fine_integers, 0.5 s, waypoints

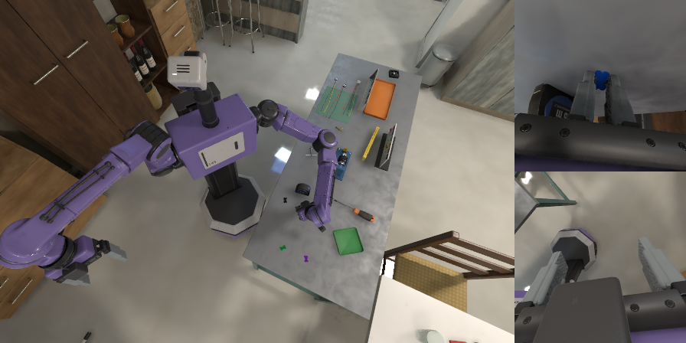R 412 -458 458, 20 8 -98, 9 -99 -7, 94. L 447 225 17, -48 3 -88, -6 -100 0, 18. Base. Camera 660 -125 1119, -40 22 -89, 49 87 -1
41152,-45831,45784,-30469,-1232,-3099,9400,44747,22474,1724,-30293,835,7723,1753,0,0,0

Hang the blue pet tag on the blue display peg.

41193,-45780,45803,-30465,-1235,-3083,9400,44983,23132,3801,-29867,-345,7833,1677,-15,1,-5
